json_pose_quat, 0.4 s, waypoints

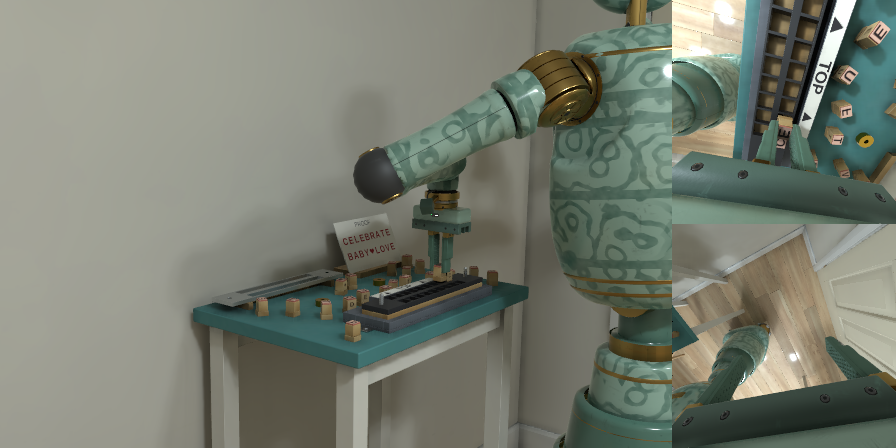R 339 -457 342, 0 0 -100, 0 -100 0, 110. L 343 198 71, 0 0 -100, 98 20 0, 17. Base. Camera -804 1380 438, 77 -61 -17, -62 -78 1
{"right": {"position": [0.339, -0.457, 0.342], "rotation": [0.001, 1.000, 0.002, 0.000], "gripper": 0.110}, "left": {"position": [0.343, 0.198, 0.071], "rotation": [0.001, 0.634, 0.773, 0.001], "gripper": 0.017}, "base": [0.000, 0.000, 0.000]}

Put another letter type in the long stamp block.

{"right": {"position": [0.339, -0.458, 0.342]}, "left": {"position": [0.342, 0.197, 0.061], "gripper": 0.000}}
